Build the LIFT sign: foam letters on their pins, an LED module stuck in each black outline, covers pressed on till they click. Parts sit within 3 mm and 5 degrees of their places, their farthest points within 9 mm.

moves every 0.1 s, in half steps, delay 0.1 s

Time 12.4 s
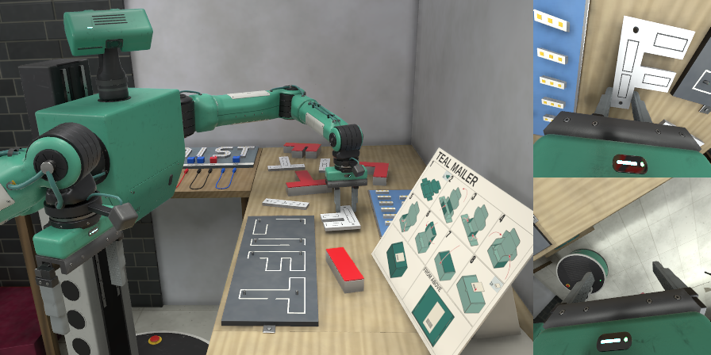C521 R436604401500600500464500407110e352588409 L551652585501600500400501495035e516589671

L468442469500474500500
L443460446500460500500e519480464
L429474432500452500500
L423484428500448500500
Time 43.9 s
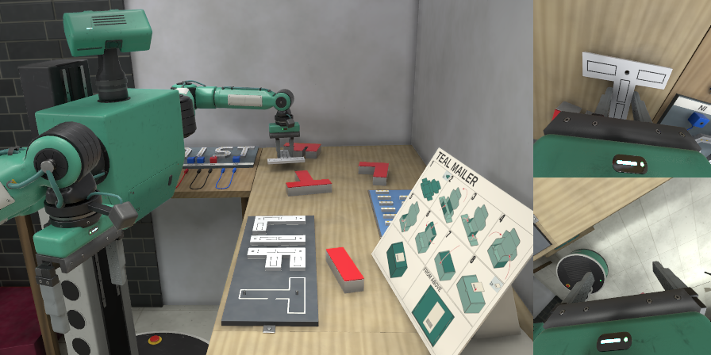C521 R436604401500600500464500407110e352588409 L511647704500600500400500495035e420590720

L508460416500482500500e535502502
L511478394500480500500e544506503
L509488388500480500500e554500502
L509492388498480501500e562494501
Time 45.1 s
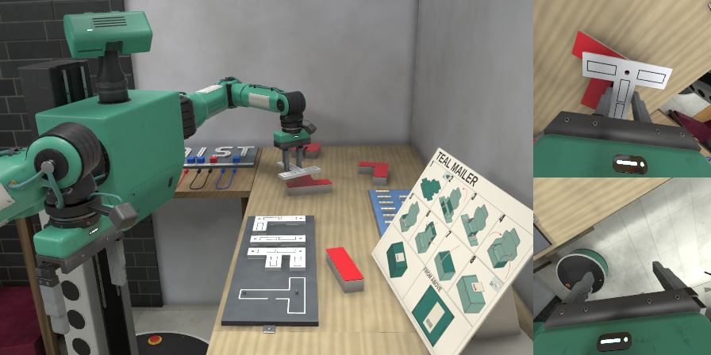C521 R436604401500600500464500407110e352588409 L516639637500600500412500452035e462587715

L499498386497480499500
L497498386498478501500
L496498389498478501500e606490424
L496498389497478499500e601488419
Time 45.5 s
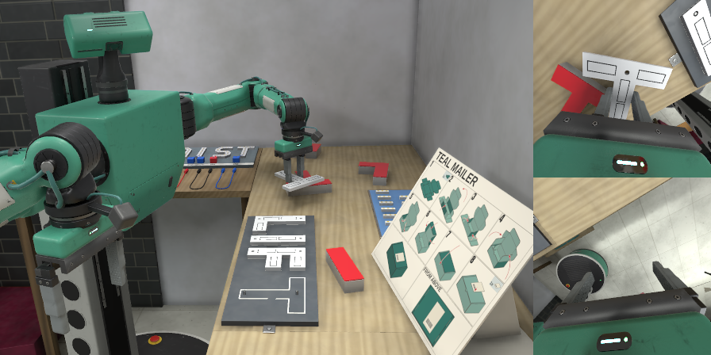C521 R436604401500600500464500407110e352588409 L516639613500600501420500439035e486586703

L496498387497478499500e597490410
L494498388500480500500e594494400
L492498388500480500500e586494391
L490498389498478501500e574496393
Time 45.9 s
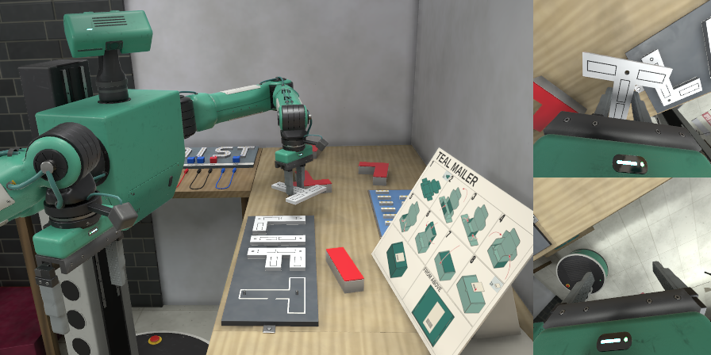C521 R436604401500600500464500407110e352588409 L515639588500600501431500428035e507584683

L490498389497478499500e565492390
L488498390497480499500
L487498388497480499500
L487498388498480501500
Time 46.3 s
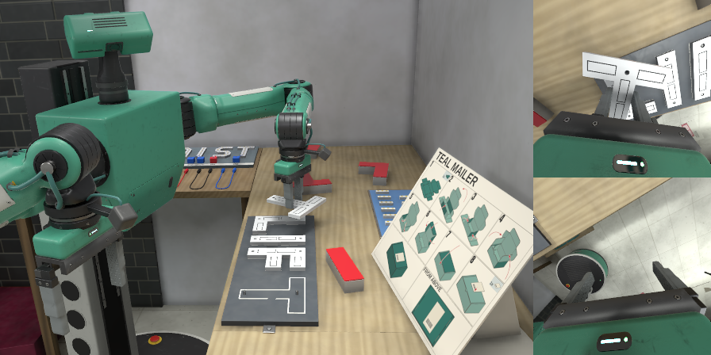C521 R436604401500600500464500407110e352589409 L513639564500600500443500418035e522583659

L486498390500480500500
L484498391500478500500e523492379
L484498389497478499500
L484498389497480499500
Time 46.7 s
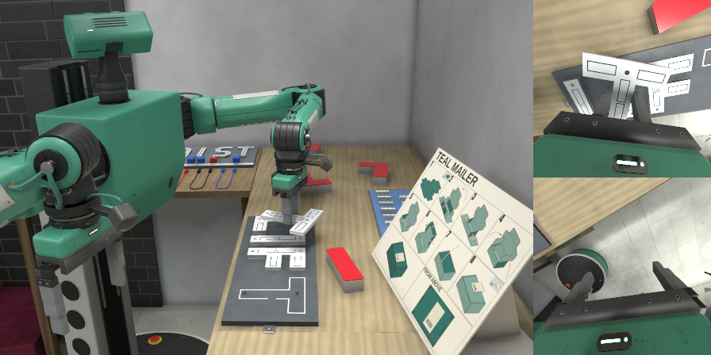C521 R436604401500600500464500407110e352588409 L511639539500600501457501410035e529582633

L482498392497480499500
L482498392497480499500
L480498390497478499500e486496390
L478498391500478500500
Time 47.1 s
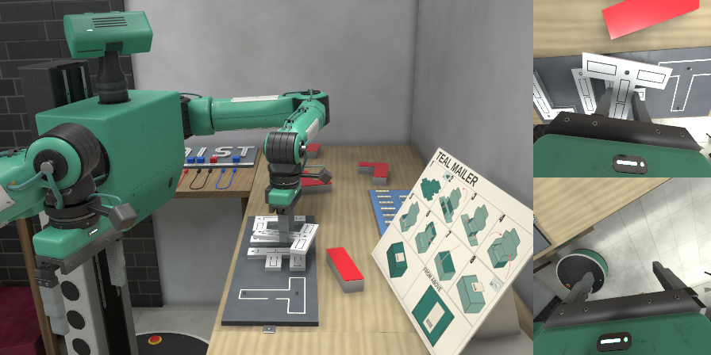C521 R436604401500600500464500407110e352588409 L507639515500600500471500404035e529582609

L479500393500480500500
L480506397497480499500
L480512403497482499500
L482518421497486499500
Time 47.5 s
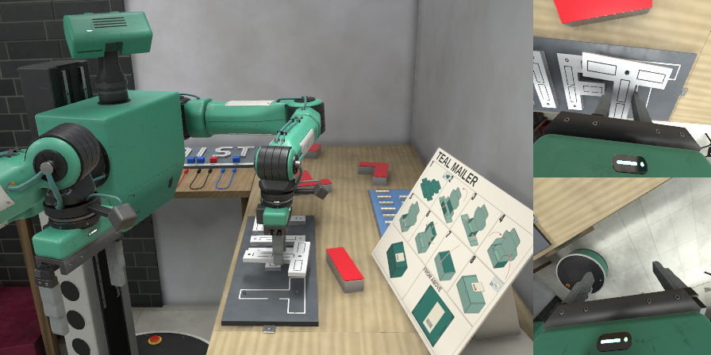C521 R436604401500600500464500407110e352588409 L502640492500600500486500401035e523582585

L487524441497490499500e471514438
L493524469498494501500e483512464
L499518490
L501510502
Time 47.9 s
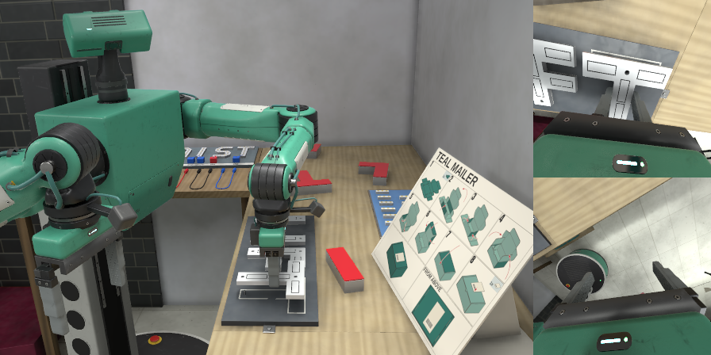C521 R436604401500600500464500407110e352588409 L500645481500600500493500400035e517585572

L501504504499500498500
L499500503
hold
hold
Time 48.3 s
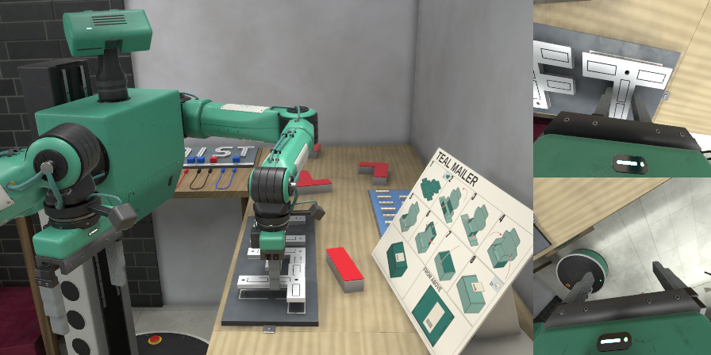C521 R436604401500600500464500407110e352588409 L500646481500600500493500400035e517586572

hold
hold
hold
L499496504
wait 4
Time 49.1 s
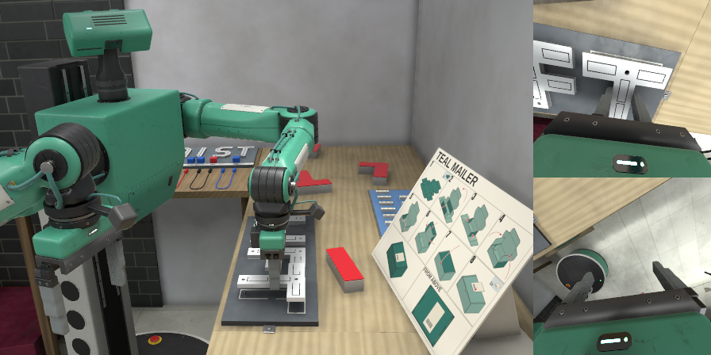C521 R436604401500600500464500407110e352588409 L500646481500600500493500400035e517586572

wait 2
L499504503
L499512503
L499516503
L501516502
L501516502
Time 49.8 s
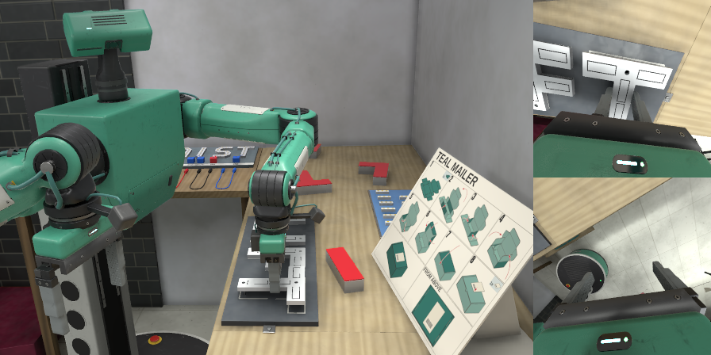C521 R436604401500600500464500407110e352588409 L500649481500600500493500400035e517587572

L499518503
L499514503
L499512503
L499510503
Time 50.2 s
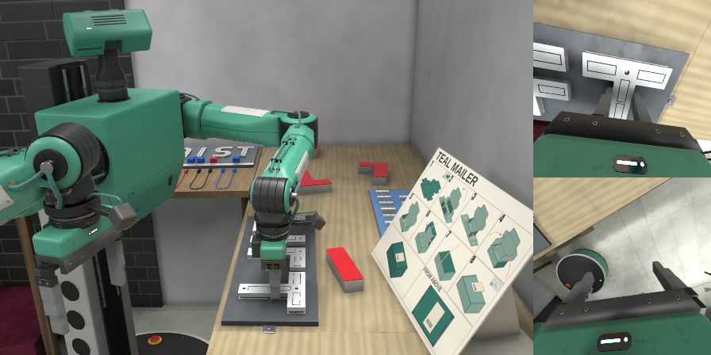C521 R436604401500600500464500407110e352588409 L500652481500600500493500400035e517589572

hold
hold
hold
L499500503500500500512
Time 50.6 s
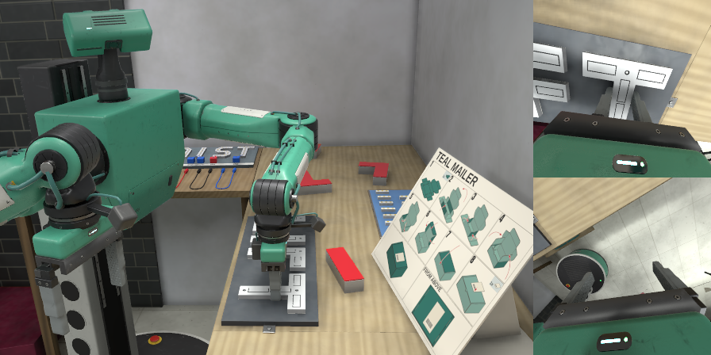C521 R436604401500600500464500407110e352588409 L500653481500600500493500400035e517590572

hold
hold
hold
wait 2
L499482503
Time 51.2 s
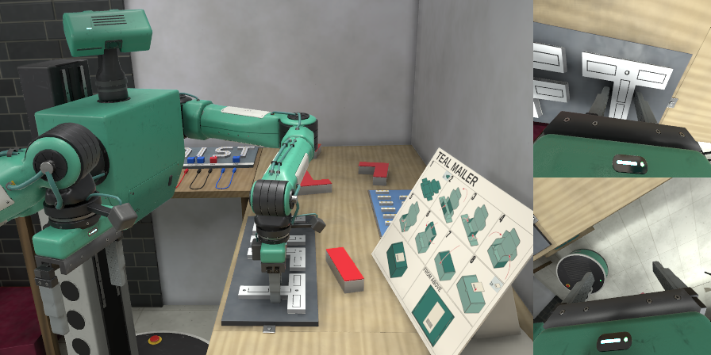C521 R436604401500600500464500407110e352588409 L500653481500600500493500400047e517590572

L498464505
L497448516
Re502498499 L498442530500500500481e512466521
L514450557e523472547
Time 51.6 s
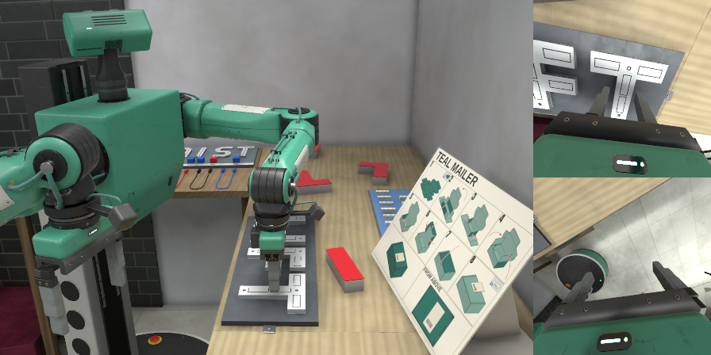C521 R436604401500600500464500407110e352588409 L500645483500600500493500400045e518587574

L532468582e531482574
L550484593e534492588
L562494590e529500587
L566494585500502500500e522498586
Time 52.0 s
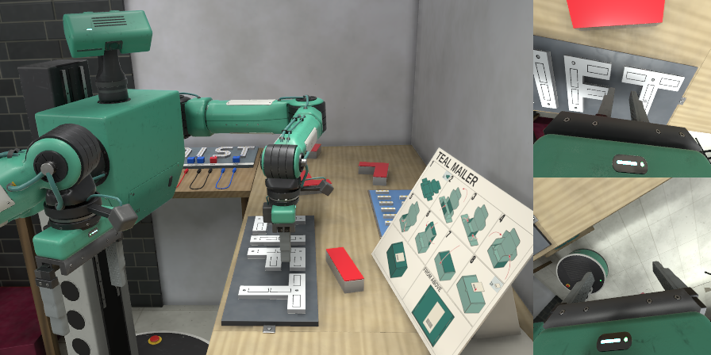C521 R436604401500600500464500407110e352588409 L508639499500600499493499400028e524583589

L570500583e518500585
L575498579
L578494576
L579498574
